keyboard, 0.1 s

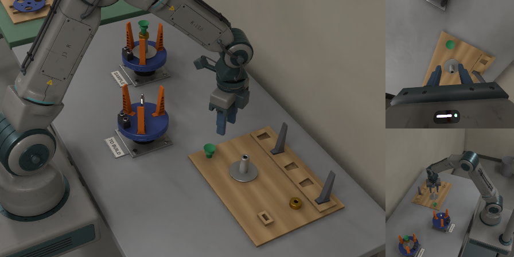R 117 965 1082, 0 100 0, 52 0 85, 42. Base. Camera 1113, 2 67 74, 100 -4 0

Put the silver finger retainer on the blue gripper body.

> d14 f12 s7
